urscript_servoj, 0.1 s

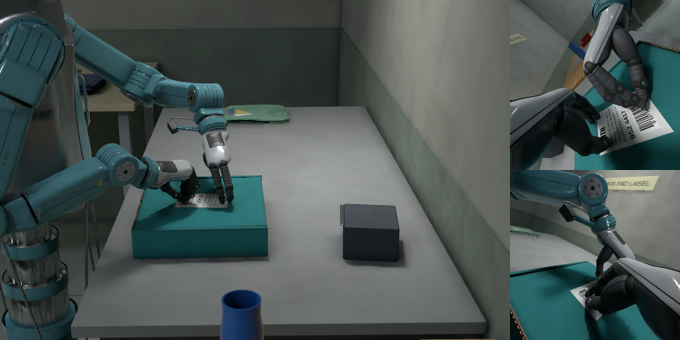R joints -24 16 -14 138 17 -44 18, 336 -103 81, 24 47 -85, 94 10 32, 0, tips 15 41 124, 21 50 125, 5 50 125. L joints 58 7 -72 87 59 -58 -24, 421 -122 81, 14 -6 -99, 2 100 -6, 36, tips 15 -22 124, 21 -72 125, 4 -73 125. Torso joints 332. Base. Camera 121 -1550 681, 24 91 -35, 97 -26 -1
servoj([-0.4209, 0.2865, -0.2423, 2.4048, 0.2893, -0.7635, 0.3131]) # right
rq_move(255) # right
set_thumb([0.015, 0.041, 0.124]) # right
set_index([0.021, 0.050, 0.125]) # right
set_middle([0.005, 0.050, 0.125]) # right
servoj([1.0042, 0.1178, -1.2557, 1.5177, 1.0251, -1.0112, -0.4257]) # left
rq_move(161) # left
set_thumb([0.015, -0.022, 0.124]) # left
set_index([0.021, -0.072, 0.125]) # left
set_middle([0.004, -0.073, 0.125]) # left
set_torso([0.332])
set_base([0.000, 0.000, 0.0000])

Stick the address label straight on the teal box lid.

servoj([-0.4587, 0.3358, -0.2036, 2.4185, 0.3314, -0.7352, 0.3182]) # right
set_thumb([0.015, 0.044, 0.123]) # right
set_index([0.021, 0.048, 0.124]) # right
set_middle([0.005, 0.049, 0.125]) # right
servoj([0.9997, 0.1195, -1.2567, 1.5154, 1.0250, -1.0057, -0.4292]) # left
rq_move(157) # left
set_thumb([0.017, -0.020, 0.125]) # left
set_base([0.000, 0.000, -0.0001])
